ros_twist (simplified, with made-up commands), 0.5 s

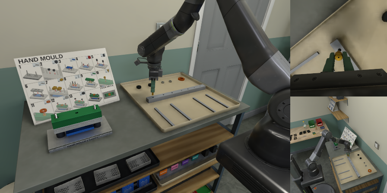R 619 136 81, 0 0 -100, 87 -50 0, 21. Base. Camera -113 575 499, 77 -42 -48, -46 -89 3

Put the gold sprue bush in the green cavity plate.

twist: {linear: {x: -0.047, y: 0.179, z: 0.093}, angular: {x: -0.01, y: 0.00, z: -0.12}}
gripper: {position: 0.000}
cmd_vel: {linear: {x: 0.000, y: 0.000}, angular: {z: 0.000}}
